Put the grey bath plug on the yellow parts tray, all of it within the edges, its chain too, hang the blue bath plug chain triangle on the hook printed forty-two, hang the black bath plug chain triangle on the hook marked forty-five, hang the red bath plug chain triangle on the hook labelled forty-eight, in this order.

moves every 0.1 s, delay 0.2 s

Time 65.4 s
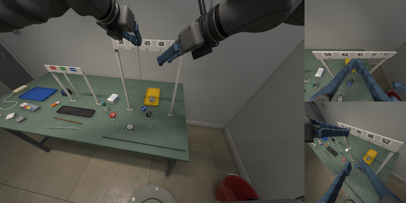C544 R510538344453562563580501560027e621503279 L486530370531556577593500463000e388515297

hold
hold
hold
hold
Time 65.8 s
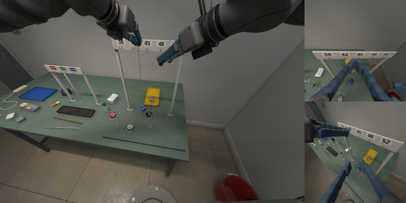C544 R510538344453562563580501560027e621503279 L486530370531556577593500463000e388515297

hold
hold
hold
hold
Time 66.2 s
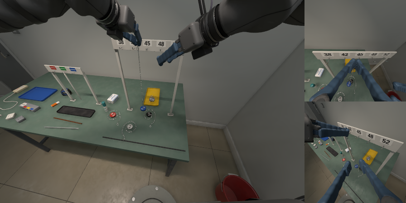C544 R510538344453562563580501560027e621503279 L486530370531556577593500463000e388515297

hold
hold
hold
hold
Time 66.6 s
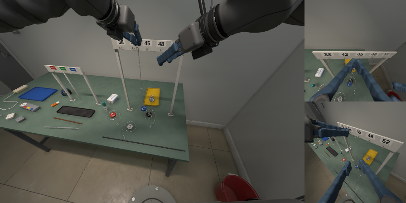C544 R510538344453562563580501560027e621503279 L486530370531556577593500463000e388515297

hold
hold
hold
hold
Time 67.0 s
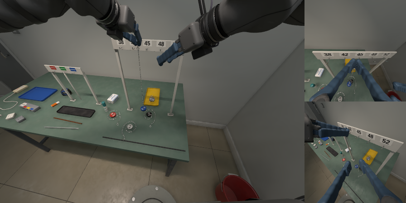C544 R510538344453562563580501560027e621503279 L486530370531556577593500463000e388515297

hold
hold
hold
hold
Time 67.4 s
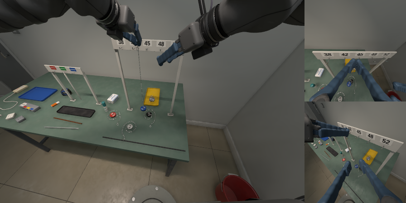C544 R510538344453562563580501560027e621503279 L486530370531556577593500463000e388515297

hold
hold
hold
hold
